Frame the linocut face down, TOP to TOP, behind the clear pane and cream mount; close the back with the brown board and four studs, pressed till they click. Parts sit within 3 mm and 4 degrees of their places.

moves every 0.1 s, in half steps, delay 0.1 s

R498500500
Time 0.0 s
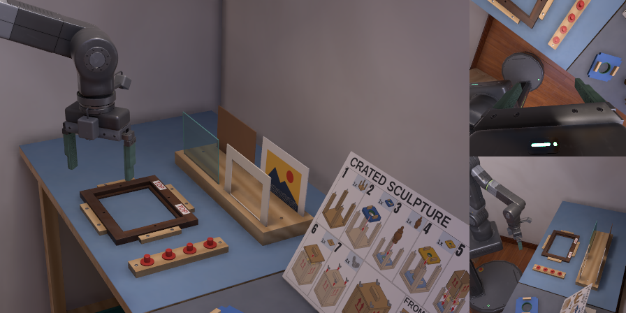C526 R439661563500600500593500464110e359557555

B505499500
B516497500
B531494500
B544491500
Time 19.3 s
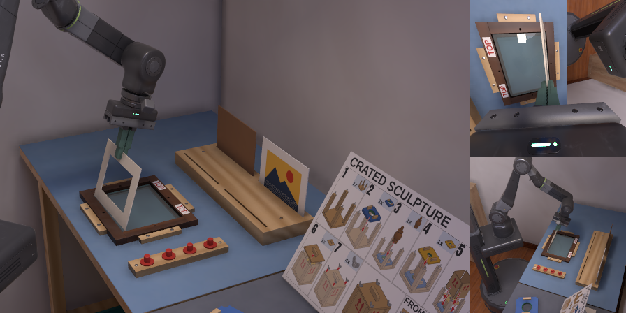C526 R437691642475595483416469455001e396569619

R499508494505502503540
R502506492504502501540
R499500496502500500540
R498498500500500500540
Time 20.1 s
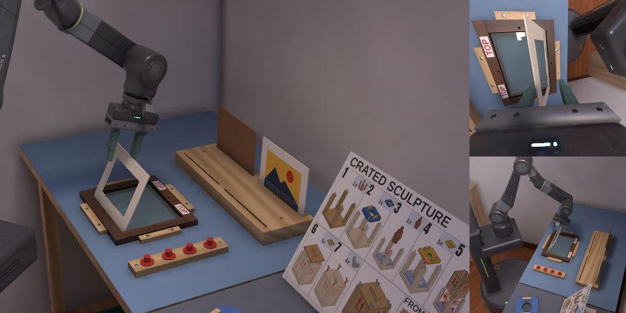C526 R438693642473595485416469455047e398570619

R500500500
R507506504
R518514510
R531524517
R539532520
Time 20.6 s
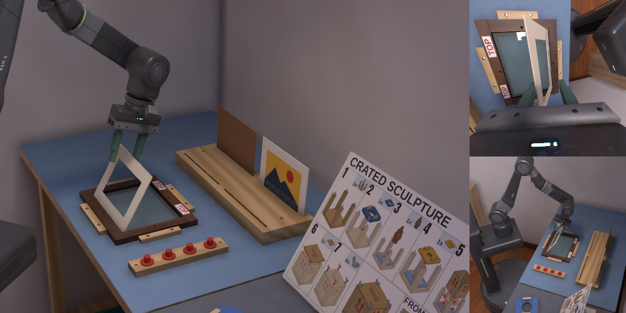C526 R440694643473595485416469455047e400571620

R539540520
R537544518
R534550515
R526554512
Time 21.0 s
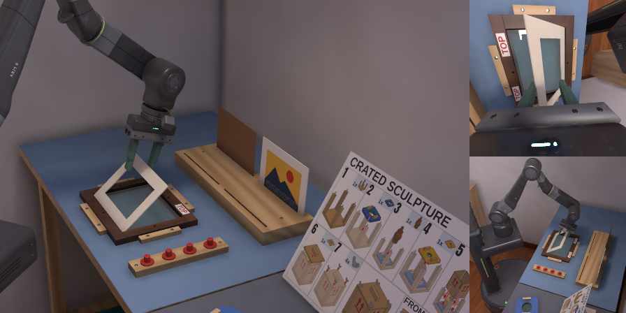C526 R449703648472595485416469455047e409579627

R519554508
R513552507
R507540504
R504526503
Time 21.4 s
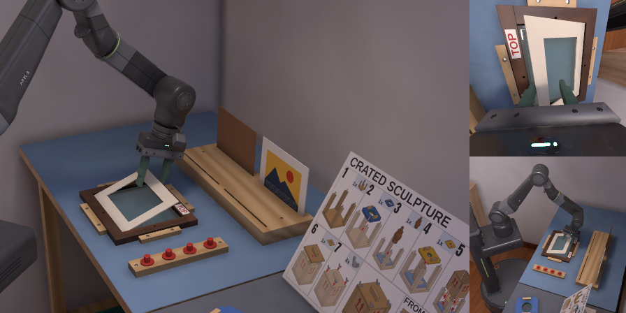C526 R454715650472595485416469455047e416588632

R502512502
R505504503
R507498504
R507498504
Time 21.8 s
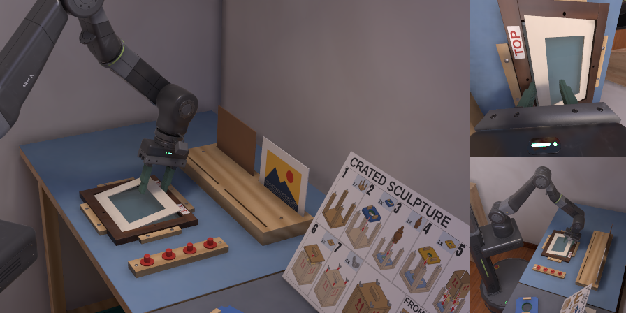C526 R455719651473595485416469455047e419591634

R507498504
R507498504
hold
hold
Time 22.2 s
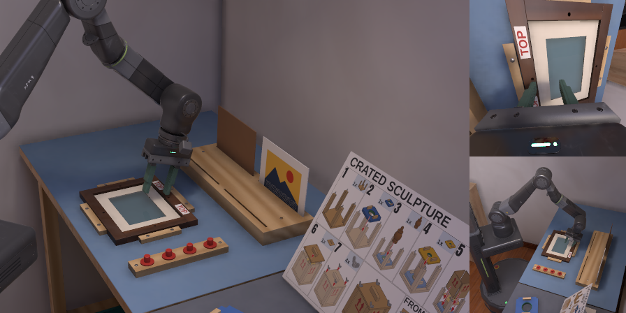C526 R457719652473595485416469455047e419592635

R498498500
hold
R500496500500500500484
R504480499500500498500
R513462499501500496500
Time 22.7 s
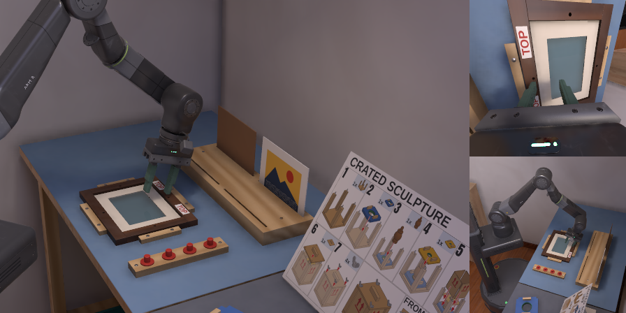C526 R458718652473595485416469455047e420592635

R540444496504500493500
R569434494506500491500
R585426493507500487500
R593420493507500485500
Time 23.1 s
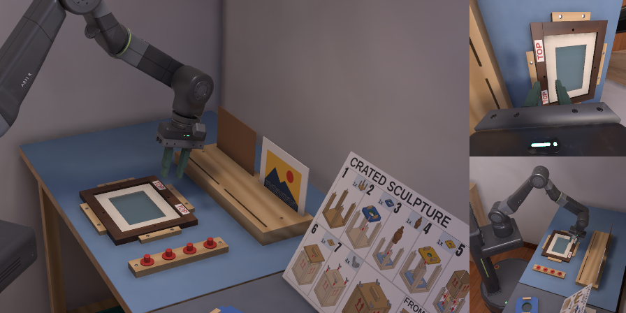C526 R469706651478597489414475454031e419588630

R595418494507500485500
R596422492507500485500
R602430493507500485500
R608440492507500487500
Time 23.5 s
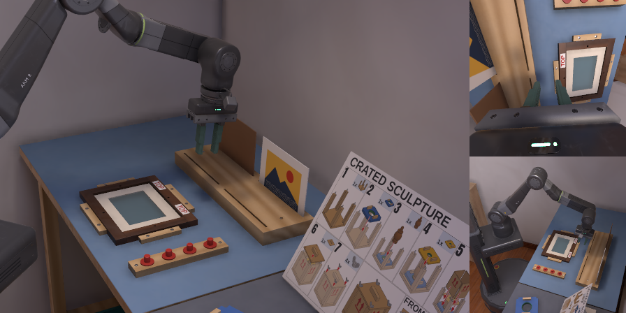C526 R491688650489599494412488453031e421586623

R614458491506500489500
R619472490506500489500
R612486491504500491500
R598494492502500492500
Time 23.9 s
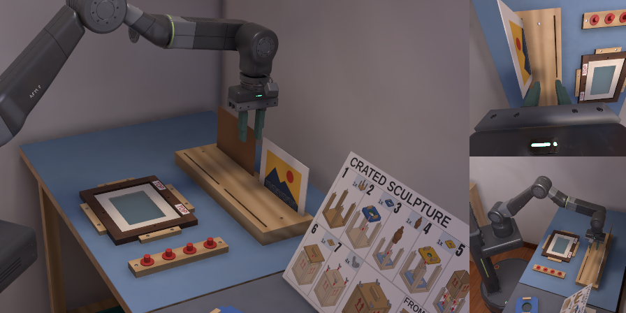C526 R517680648497600499412497453031e432595621

R573498495
R546498495503500496500
R519498496
hold
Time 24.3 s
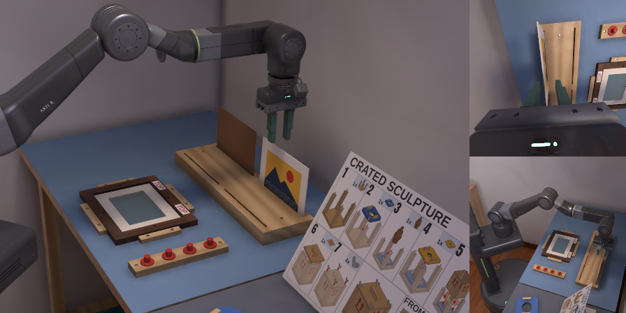C526 R531680647500600500412500453031e442609622

R498496500
hold
hold
R498510500
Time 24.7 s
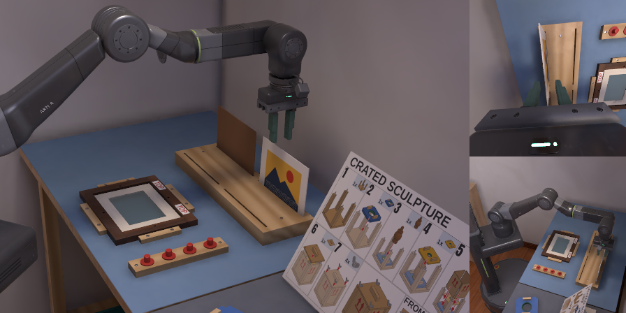C526 R532680647500600500412500453031e443610622

R498522500
R498534500
R498540500
R498534500
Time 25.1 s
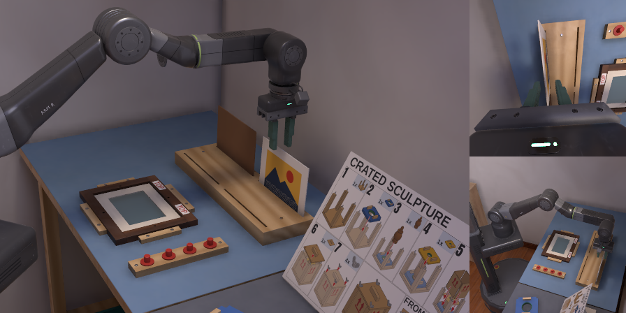C526 R532686647500600500412500453031e443611622

R498522500500500500470
R498512500
R498506500
hold
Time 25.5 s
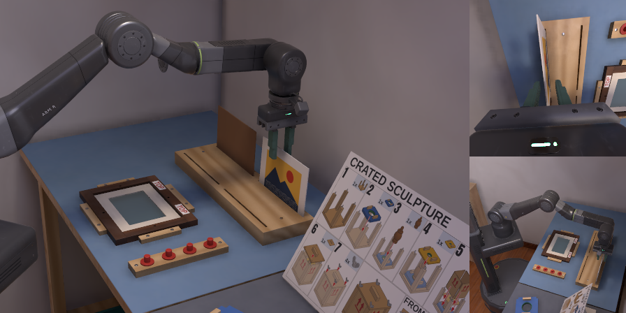C526 R532691648500600500412500453020e444613623

hold
hold
hold
hold
R498484500
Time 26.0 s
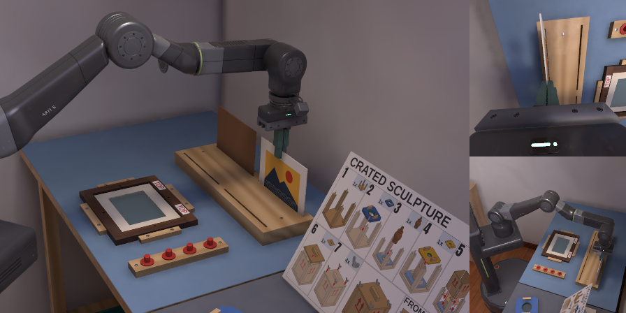C526 R532691648499600500412499453001e445613623

R498470500
R496454499500500498500
R492448498
R472456496
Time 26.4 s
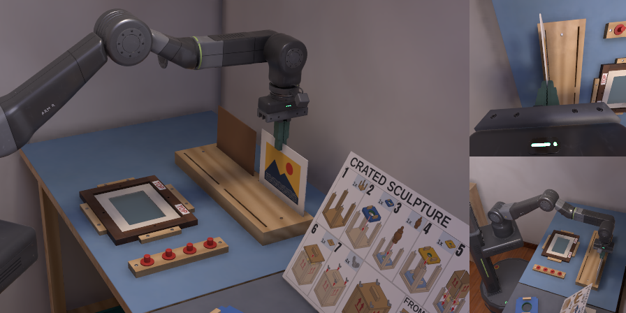C526 R532684648500600500412500453001e444612623

R447470491500496500500
R417478489500472500500
R395486486500444500500
R393490486500422500500
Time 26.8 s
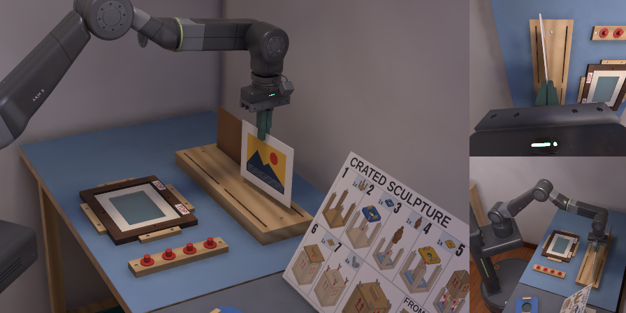C526 R518679646500600500420500441001e435597620

R403494486500410500500
R413498488502404498500
R417500489504402499500
R420500489506402499500
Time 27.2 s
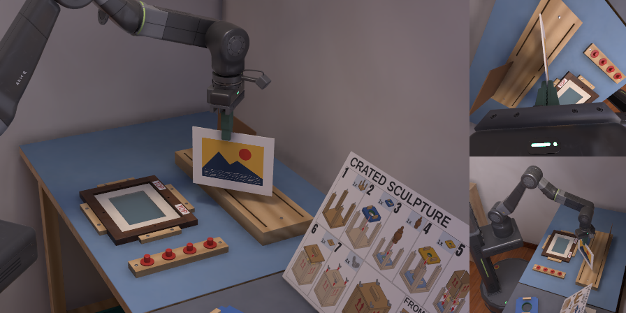C526 R498678643501600502476502403001e419581616

R422500492508402502500
R424502492508402502500
R424502490509402504500
R422502490509402506500
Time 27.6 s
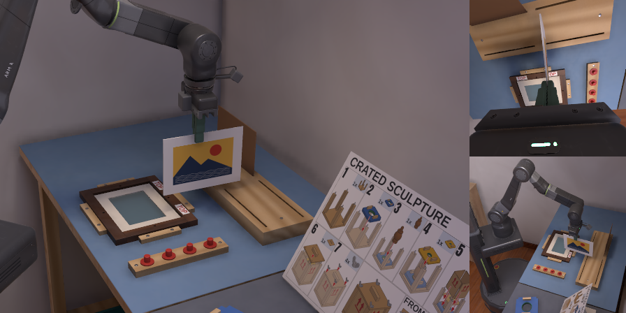C526 R481679641497600507548508412001e409573611

R424504490509402508500
R424506490508402512500
R423508488505402513500
R419508485503404513500
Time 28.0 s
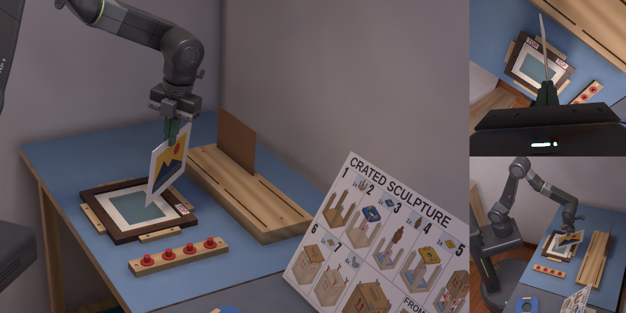C526 R465680639484598507593517469001e403569609

R417512485503406515500
R420518483499414516500
R426524484497428514500
R445528490498456508500
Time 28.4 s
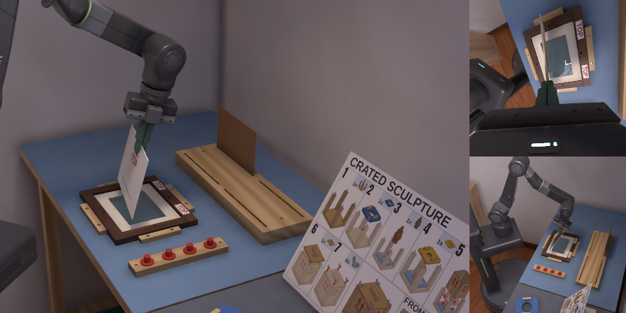C526 R448684636473596492590528533001e399568611

R467526493499484504500
R484516497
hold
hold
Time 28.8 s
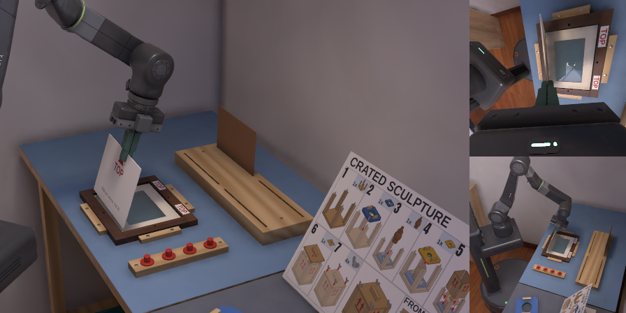C526 R441689635471595488584531545001e398568613

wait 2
R498508500
R498516500
R500512498
R501502494
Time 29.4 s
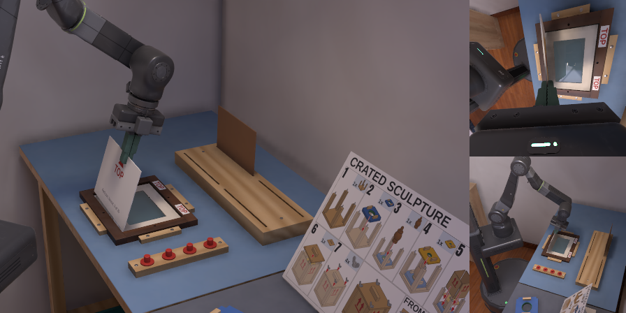C526 R441691635471595488584531544001e399569614

R496502497498500500500
R493504503495498497540
R495504505495498497540
R496500501498500498540
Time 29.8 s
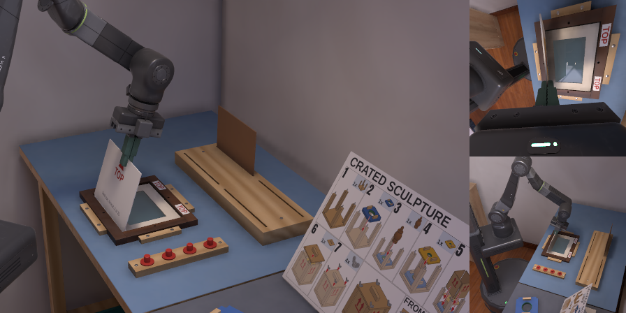C526 R441692635472595486584531544001e399569615

R498498498500500500540
R498498498500500500533
hold
hold
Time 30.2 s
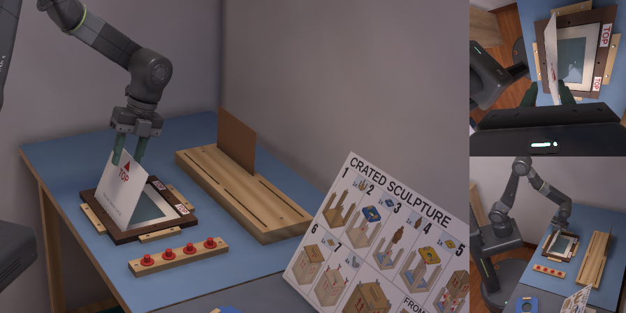C526 R441692635473595485584531544041e399569616

hold
R500500500
R507506506
R518514510
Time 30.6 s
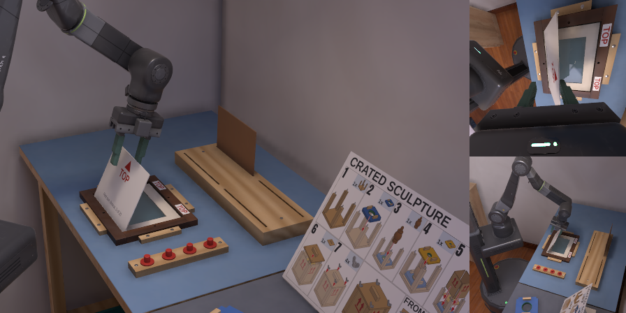C526 R441692635473595485584531544046e399569616

R531524517
R539532520
R540542523
R537546520
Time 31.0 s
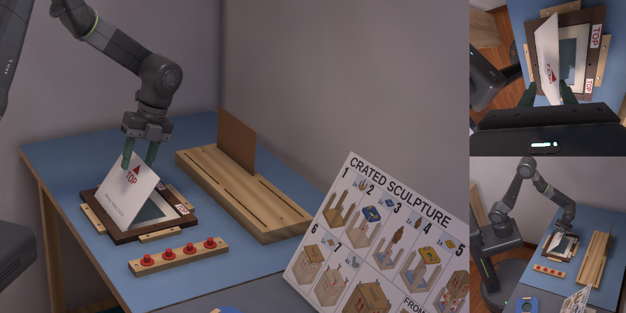C526 R448697639473595485584531544046e406574620

R531552517
R526554514
R518556510
R513554507
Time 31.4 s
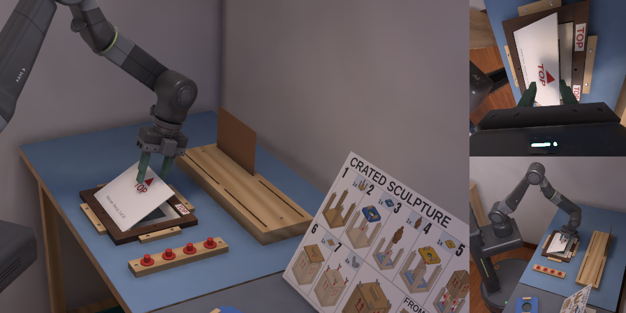C526 R455709643472595485584531544046e415583627

R505542503
R502526502
R502512502
R505502503
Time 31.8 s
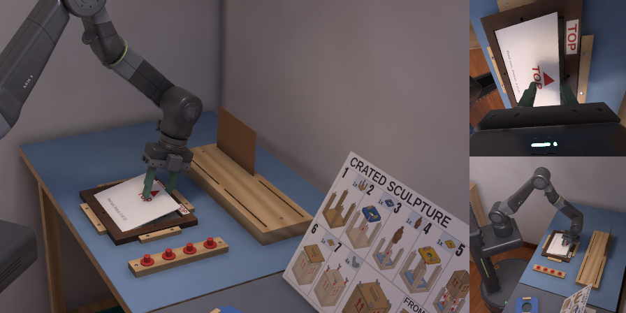C526 R458719644473595485584531544046e420590631

R507498504
R507498504
R507498504
R507498504
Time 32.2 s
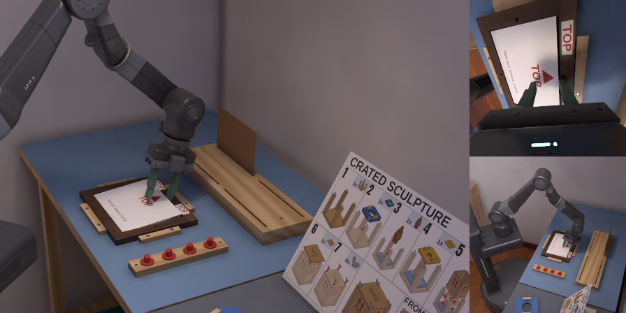C526 R460719645473595485584531544046e421591631

hold
hold
hold
R500482502500500500484
